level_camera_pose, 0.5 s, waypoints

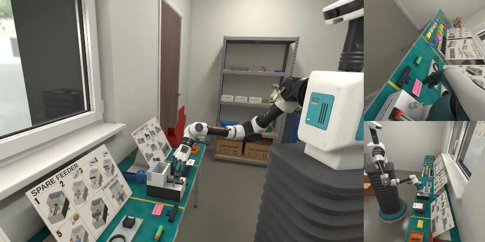R 11 528 902, -23 97 -1, -26 -7 -96, 86, tips 15 -3 125, 24 98 126, 6 98 126, -10 40 66, -21 40 59. Base. Camera 1424, 1 27 96, 100 -4 0
R503632476477597499474493404086t500500500i500500500m500500500r500500500l500500500 B500500500

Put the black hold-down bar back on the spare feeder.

R498633451489599498475496403096t500492499i500508498m500508500l501500499
